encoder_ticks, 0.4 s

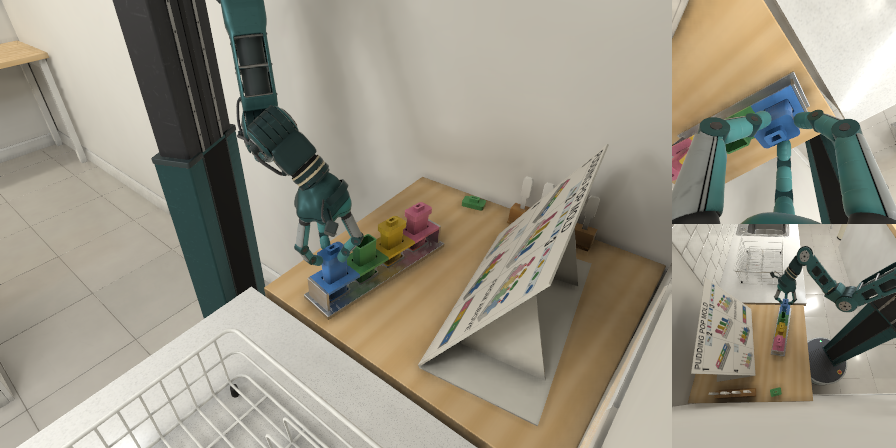R joints 57 18 102 34 -94 134, 361 -320 1030, 2 2 -100, -100 2 -2, 33, tips 0 -26 151, 19 11 151, -22 13 151. Torso joints 838. Base. Camera 599 -906 1549, -28 76 -59, 95 32 -5
2702,2251,3213,2435,976,3576,33,0,-26,151,19,11,151,-22,13,151,838,0,0,2048

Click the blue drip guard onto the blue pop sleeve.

2702,2244,3198,2433,995,3567,18,-1,-17,148,17,10,150,-12,1,146,838,0,0,2048
